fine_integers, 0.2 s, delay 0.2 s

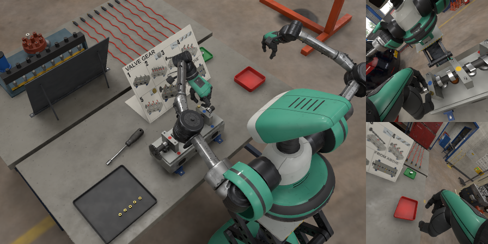R 472 -401 251, -1 0 -100, 97 -26 -1, 22, tips 15 21 124, 16 72 125, 6 44 74, -10 40 66, -21 39 60. L 496 -10 174, 0 0 -100, 98 19 0, 8, tips 18 -31 107, 18 -63 108, 7 -43 74, -10 -40 66, -22 -39 59. Base. Camera -257 697 1404, 47 -38 -80, -65 -76 -2
47163,-40089,25071,-24875,-19131,97,2232,1522,2070,12425,1565,7238,12509,613,4365,7396,-964,3980,6631,-2084,3906,5997,49560,-966,17403,-19947,-24248,66,752,1754,-3070,10653,1768,-6295,10802,667,-4349,7362,-1025,-4032,6561,-2159,-3927,5925,0,0,0

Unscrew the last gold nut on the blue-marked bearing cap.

47175,-40027,25143,-24872,-19136,86,2231,1518,2076,12428,1557,7254,12511,610,4374,7396,-970,3973,6623,-2060,3907,6008,49621,-916,16982,-20280,-24042,-1,720,1753,-3122,10633,1759,-6282,10793,665,-4357,7380,-1030,-4020,6551,-2146,-3913,5940,12,-5,1
